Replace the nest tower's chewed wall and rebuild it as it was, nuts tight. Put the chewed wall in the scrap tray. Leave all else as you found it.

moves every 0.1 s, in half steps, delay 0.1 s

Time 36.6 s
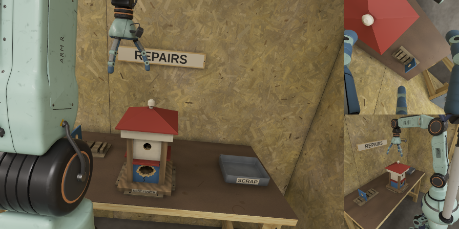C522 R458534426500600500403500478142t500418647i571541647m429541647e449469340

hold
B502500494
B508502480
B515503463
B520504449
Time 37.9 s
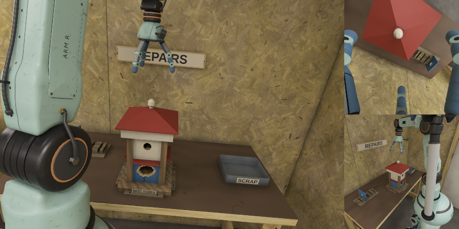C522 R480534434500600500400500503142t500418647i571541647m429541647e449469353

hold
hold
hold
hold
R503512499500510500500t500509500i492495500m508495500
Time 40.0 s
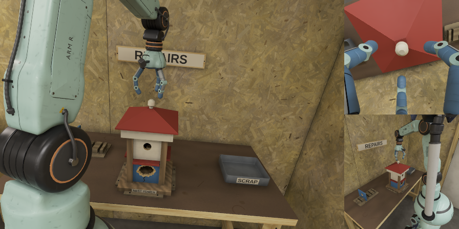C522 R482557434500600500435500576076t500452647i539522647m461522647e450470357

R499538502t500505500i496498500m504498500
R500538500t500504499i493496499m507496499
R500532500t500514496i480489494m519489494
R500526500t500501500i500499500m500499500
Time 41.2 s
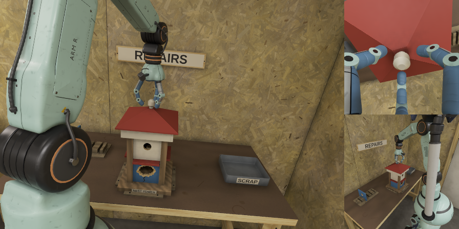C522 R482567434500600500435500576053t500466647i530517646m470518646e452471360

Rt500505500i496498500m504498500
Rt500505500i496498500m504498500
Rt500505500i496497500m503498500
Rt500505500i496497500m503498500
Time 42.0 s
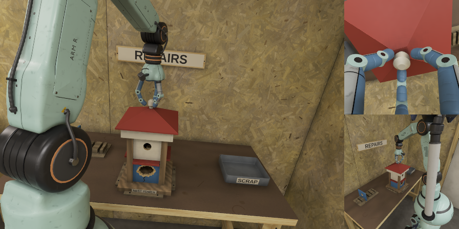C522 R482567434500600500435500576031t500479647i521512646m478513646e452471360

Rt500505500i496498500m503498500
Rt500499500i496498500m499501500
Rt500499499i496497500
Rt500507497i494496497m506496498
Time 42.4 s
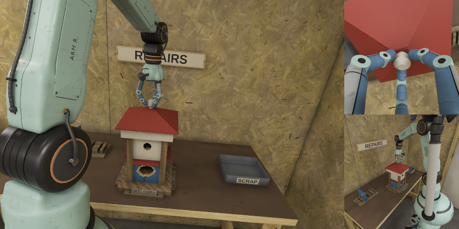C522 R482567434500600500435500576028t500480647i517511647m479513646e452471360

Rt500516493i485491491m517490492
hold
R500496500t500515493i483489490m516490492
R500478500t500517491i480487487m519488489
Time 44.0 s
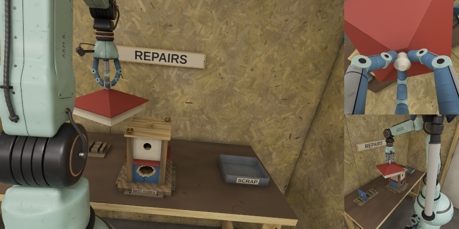C522 R435553431501600500479500598021t500484646i516510646m482511645e443468348

R382542493501538503500
R386544495499536502500
R388550494499538502500
R390556495501538503500
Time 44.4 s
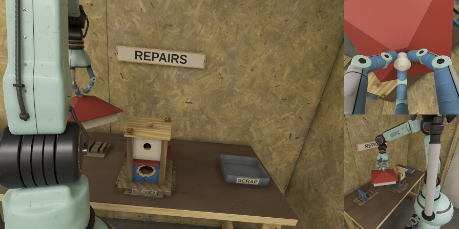C522 R409563430502600500508500600021t500484646i516510646m482511645e439470355

R393560494501536503500
R397566494501536503500
R402572494501538503500
R403580495501538503500
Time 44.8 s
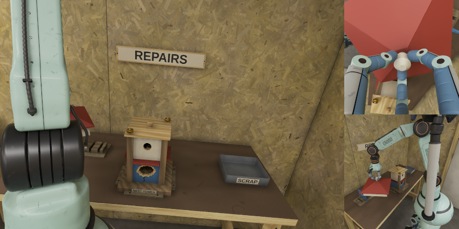C522 R387578428501600500535500594021t500484646i516510646m482511645e429474365

R412586495501536503500
R421596496499538502500
R432600497500538500500
R443608498502538501500
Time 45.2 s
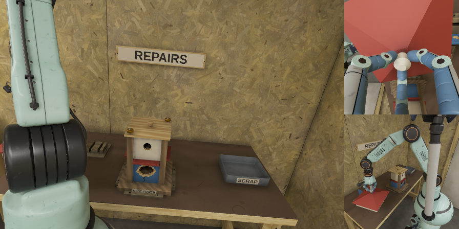C522 R369598427502600499560500580021t500484646i516510646m482511645e415484376

R458612499501534503500m530483480
R474606498501526503500
R487590500502516501500
R496564500502508501500
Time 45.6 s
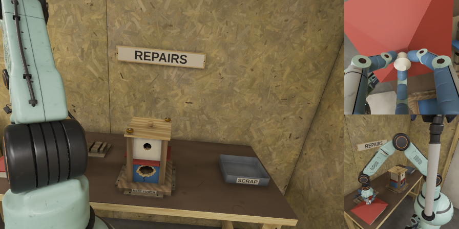C522 R362621427501600500575499566021t500484646i516510646m483512645e405495385

R500538500
R503524499
R501518498
R500510500
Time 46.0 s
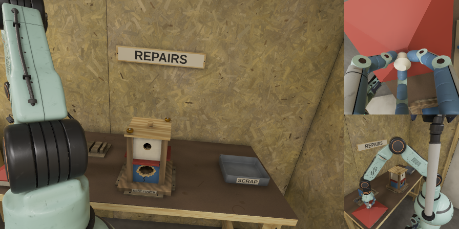C522 R362628427501600500576500565021t500484646i516510646m483512645e403499387

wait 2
R500502500t500513494i484490491m516490491
Rt500499500i499500500m501500500
Rt500498500i502501500m498501500
Rt500496500i503502500m497502500
Rt500491500i507504500m493504500
Rt500490500i508504500m492504500
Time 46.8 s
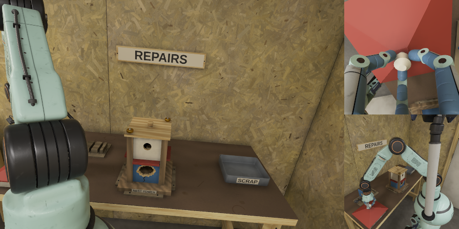C522 R362628427500600500576500566028t500480646i519512646m480513646e402499388

Ri505502501m496501501
Rm499499501
R500488500t500499501
R500468500
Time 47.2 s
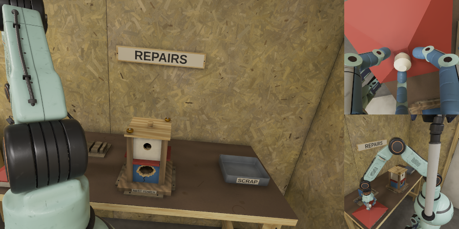C522 R362628427500600500576500566043t500471646i525515647m474515647e403498387

R507454499500502500500
R520454497498504499500
R545454496500518500500
R577448495500542500500
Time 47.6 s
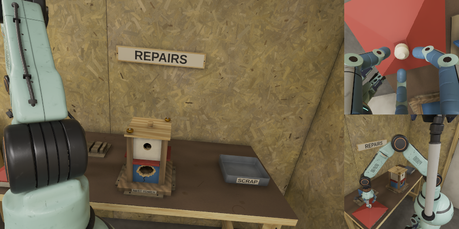C522 R367617427500600500579500561042t500471647i525515647m475515647e409491383

R601444491500562500500
R609444489500570500500
R612446488498572499500
R614446489498574499500
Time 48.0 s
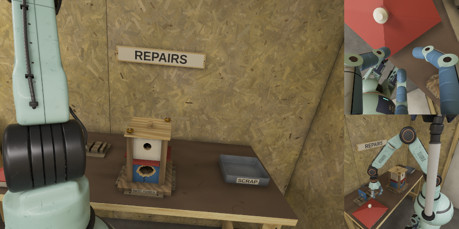C522 R387606425500600501598500522042t500471647i525515647m475515647e424480374

R617448491499576497500
R617450491499574497500
R616450488500574500500
R616452490501574498500
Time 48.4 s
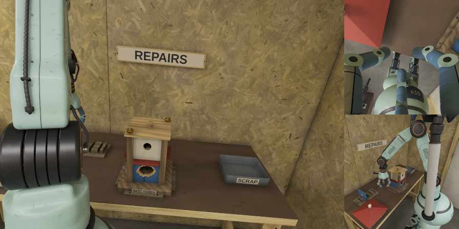C522 R413595423499600500594501466042t500471647i525515647m475515647e438472362

R618454489499574497500
R618456489498574499500
R620460490498574499500
R623466489499574497500
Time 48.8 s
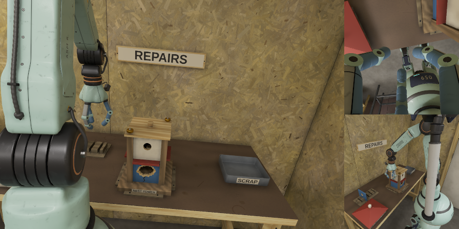C522 R438585420499600500561501421042t500471647i525515647m475515647e444468351

R617478491499568497500
R600496493499554497500
R572516496499536497500
R539532498499516497500
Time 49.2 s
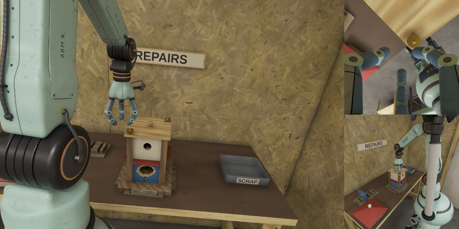C522 R462582418499600501519501402042t500471647i525515647m475515647e446468350

R515538501
R504536502
R500526500
R500512500
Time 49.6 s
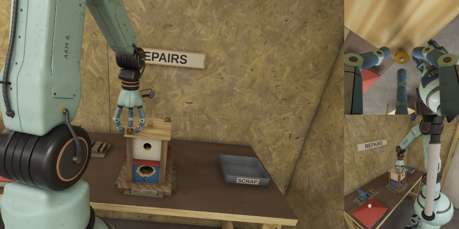C522 R465590418500600500515500401042t500471647i525515647m475515647e448470355

hold
hold
R500500500500498500500t500506500i495497500m504497500
R500498500500494500500
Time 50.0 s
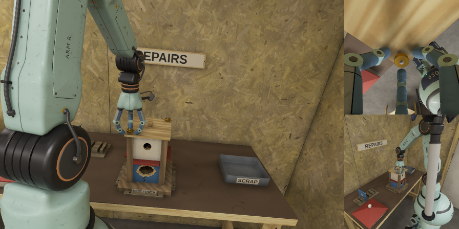C522 R465590418500600500515500401042t500471647i525514647m475515647e448470355

R498498499500490500500t500506500i495497500m505497500
R498498499500490500500t500506500i495497500m505497500
R500498500500492500500t500506500i495497500m505498500
R502500501500490500500t500506500i495497500m505497500
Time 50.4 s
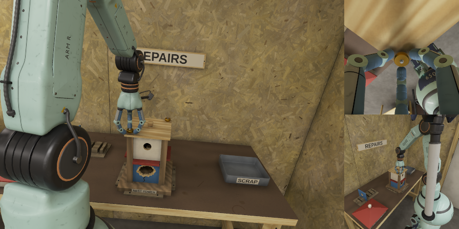C522 R465590418500600500522500402027t500479647i518511647m481511647e447469355

R500500500500478500500t500501500i495497500m505497500
R500500500500464500500t500500499i499499499m502499500
R500500500500436500500t500508496i491494495m508496496
R500500500500408500500t500516493i483489490m516492491
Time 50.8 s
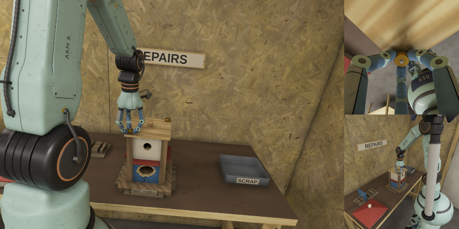C522 R465590418500600500543500410023t500480647i516510648m483509647e447469355

R500500500500396500500t500520490i478485485m522489486
R500500500500394500500t500519491
R500500500500394500500i479485486
R500498500500392500500
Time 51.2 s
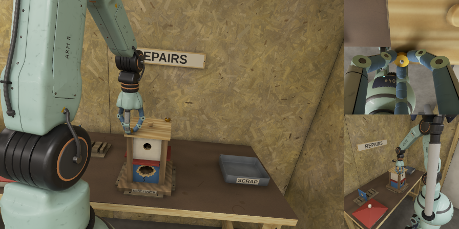C522 R465590418500600500594500466019t500483646i515510647m485509646e447469355

R500498500500392500500
R500498500498392499500
R500498500498392499500
R500500500500392500500
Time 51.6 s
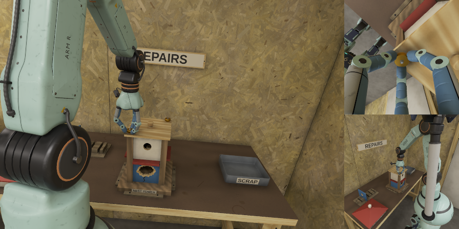C522 R465590418500600500589500546019t500483646i515510647m485509646e447470355

R500498500499394502500
R500498500500394500500
R500500500500394500500
R500498500500394500500
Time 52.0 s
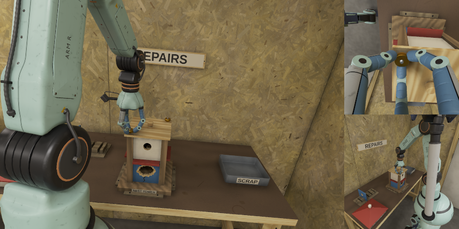C522 R465590418500600500528500596019t500483647i515510647m485509646e448470355

R499498502498392499500
R499498502500392500500
R500498500500394500500
R500498500500394500500
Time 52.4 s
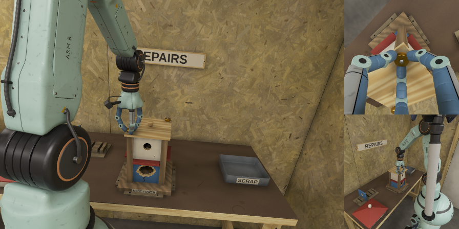C522 R465590418500600499450500586019t500483647i515509647m485509646e448470355

R498498499500392500500
R500498500500392500500t500518491i480484486
R500498500500394500500
R498498499500394500500
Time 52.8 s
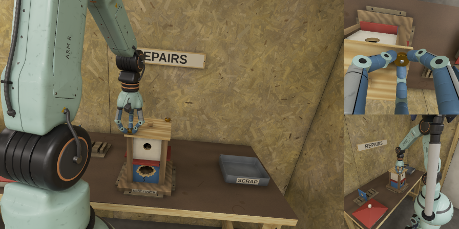C522 R465590418500600499401500513019t500483647i515509647m485509646e448470355

R500498500500392500500
R500498500500392500500
R500498500500394500500
R500498500500400500500
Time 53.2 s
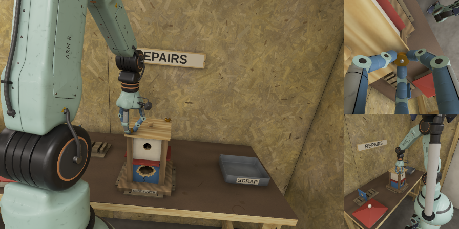C522 R465590418500600500417500445019t500483647i516509647m485509646e447470355

R500498500500438500500
R500498500500478500500
hold
hold
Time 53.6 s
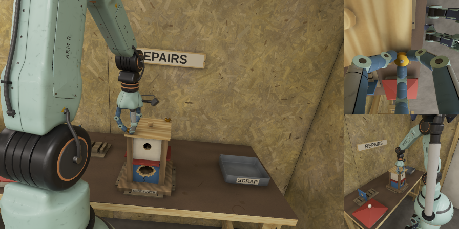C522 R465590418500600500443500418019t500483647i516509647m485509646e447470355

hold
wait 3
R500496500500488500500t500509496i489492494m511494494
R500496500500486500500t500499500i499500500m501500500
R500498500500528500500t500498500i502501500m498501500
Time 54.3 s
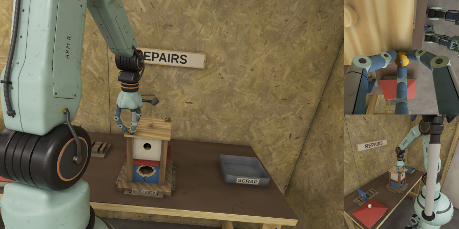C522 R465589418500600500448500415021t500482647i516510647m484509646e447469355

R500498500502576501500t500496500i503501500m497502500
R500498500500598500500t500494499i505503499m495502499
R500500500500604500500m495502500
R500502500500604500500t500498500i502502500m497501500
